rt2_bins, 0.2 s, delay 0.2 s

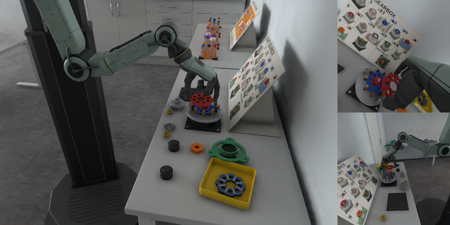R 274 487 135, 1 -1 -100, 44 90 0, 54, tips 19 7 149, 19 106 150, 8 53 77, -14 51 68. Base. Camera 1046 167 603, -81 20 -54, 25 97 -2

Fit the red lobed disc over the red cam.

0 120 134 118 128 128 128 169 128 128 128 128 128 128 128 128 128 128 128 128 128 128 128
